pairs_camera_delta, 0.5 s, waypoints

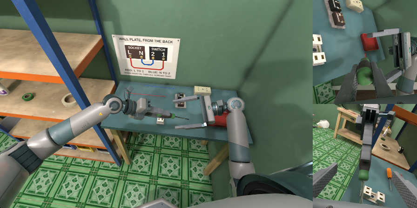R 100 49 703, -95 15 27, -2 -89 45, 128. L 43 53 702, 84 21 49, 53 -40 -75, 29. Base. Head -17 49. Camera 723, 0 -65 -76

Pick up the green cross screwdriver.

R: position x=+66 y=-39 z=+34 rotation rx=-4.4 ry=+11.6 rz=+13.6 | L: position x=-32 y=-9 z=-13 rotation rx=-1.2 ry=-5.7 rz=+4.6 grip=-10 | base forward=+0 left=+0 turn_left=+0.0
